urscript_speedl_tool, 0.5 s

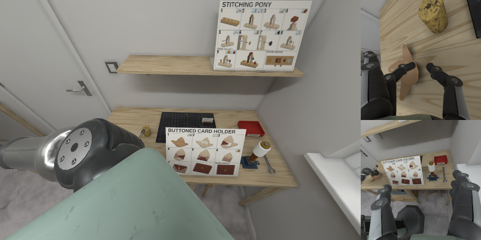R 427 295 -28, -17 46 87, 98 16 10, 126, tips 0 -75 145, 23 74 147, 0 74 147, -23 74 147. L -293 675 428, -36 73 58, 79 57 -22, 22, tips 0 21 145, 23 -95 136, 0 -19 146, -23 -94 136. Base. Head 48 47. Camera 755, 0 73 68, 100 0 0

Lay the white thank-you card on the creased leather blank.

speedl(in_tool([-0.001, 0.000, -0.002, 0.00, 0.00, 0.00]), a=5) # right
rq_move(0) # right
set_thumb([0.000, 0.000, 0.000]) # right
set_index([0.000, 0.000, 0.000]) # right
set_middle([0.000, 0.000, 0.000]) # right
set_ring([0.000, 0.000, 0.000]) # right
speedl(in_tool([0.068, 0.015, -0.026, -0.31, 0.20, 0.44]), a=5) # left
rq_move(209) # left
set_thumb([0.000, 0.000, 0.000]) # left
set_index([0.000, 0.000, 0.000]) # left
set_middle([0.000, 0.000, 0.000]) # left
set_ring([0.000, 0.000, 0.000]) # left
set_base([0.000, 0.000, 0.000])
set_head([0.00, 0.00])
